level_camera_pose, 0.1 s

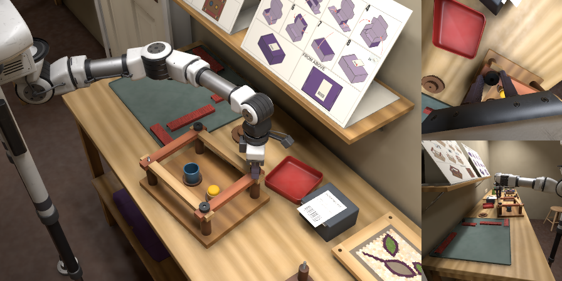R 79 1078 968, 0 100 0, -12 0 -99, 37. Base. Camera 2018, -3 70 71, 100 4 0
R520770492500600500488500401037 B500500500

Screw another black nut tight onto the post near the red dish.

R520770492500600500538500407037
